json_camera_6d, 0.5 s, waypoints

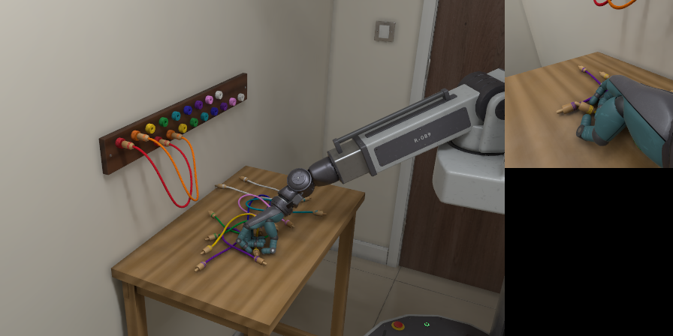R 11 231 1384, -5 99 -15, -100 -5 -1, 8, tips 17 28 104, 18 66 105, 7 36 87, -9 31 78, -18 32 70. Base. Camera 784, 1 -91 -42
{"arm": {"position": [0.011, 0.231, 1.384], "rotation": [0.023, -0.153, -0.988, -0.998, -0.054, -0.015], "gripper": 0.008, "thumb": [0.017, 0.028, 0.104], "index": [0.018, 0.066, 0.105], "middle": [0.007, 0.036, 0.087], "ring": [-0.009, 0.031, 0.078], "little": [-0.018, 0.032, 0.070]}, "base": [0.000, 0.000, 0.000]}

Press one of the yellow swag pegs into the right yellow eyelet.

{"arm": {"position": [0.010, 0.235, 1.385], "rotation": [0.023, -0.152, -0.988, -0.998, -0.054, -0.015], "gripper": 0.000, "thumb": [0.018, 0.032, 0.104], "index": [0.019, 0.058, 0.104], "middle": [0.007, 0.036, 0.087], "ring": [-0.009, 0.031, 0.077], "little": [-0.017, 0.033, 0.070]}, "base": [0.000, 0.000, 0.000]}
